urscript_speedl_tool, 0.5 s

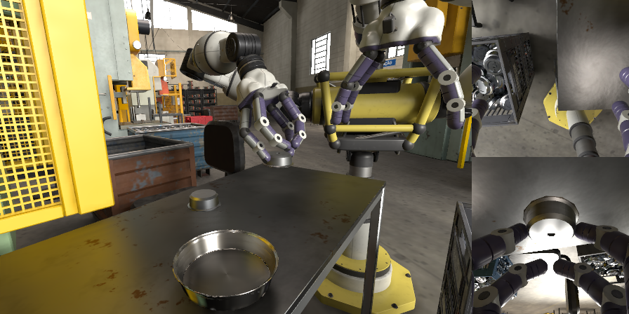R 127 125 654, 30 86 -42, 82 0 58, 67, tips 29 -45 234, 29 48 234, -29 16 227, -29 -17 228. L 365 41 579, 0 100 0, -72 0 69, 202, tips 29 117 235, 29 -117 235, -29 -117 235, -29 117 235. Camera 257, -1 22 98, 100 3 0

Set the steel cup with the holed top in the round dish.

speedl(in_tool([-0.115, -0.193, 0.060, 0.15, 0.00, 0.26]), a=5) # right
rq_move(189) # right
set_thumb([0.000, 0.000, 0.000]) # right
set_index([0.000, 0.000, 0.000]) # right
set_middle([0.000, 0.000, 0.000]) # right
set_ring([0.000, 0.000, 0.000]) # right
speedl(in_tool([0.000, 0.000, 0.000, 0.00, 0.00, 0.00]), a=5) # left
rq_move(0) # left
set_thumb([0.000, 0.000, 0.000]) # left
set_index([0.000, 0.000, 0.000]) # left
set_middle([0.000, 0.000, 0.000]) # left
set_ring([0.000, 0.000, 0.000]) # left
